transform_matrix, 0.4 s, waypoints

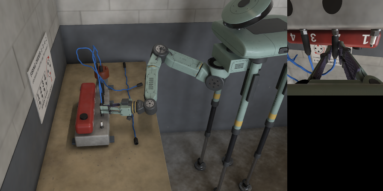R 886 32 141, 93 -34 -11, 34 94 0, 19. Base. Camera 1010 1198 1091, -22 -77 -60, -96 27 2
matrix: -0.101 0.344 0.934 0.886 0.032 0.939 -0.342 0.032 -0.994 -0.005 -0.106 0.141; gripper: 0.019
base: 0.000 0.000 0.000

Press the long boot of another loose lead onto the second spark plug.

matrix: -0.119 0.344 0.931 0.887 0.034 0.939 -0.343 0.031 -0.992 -0.009 -0.123 0.138; gripper: 0.000
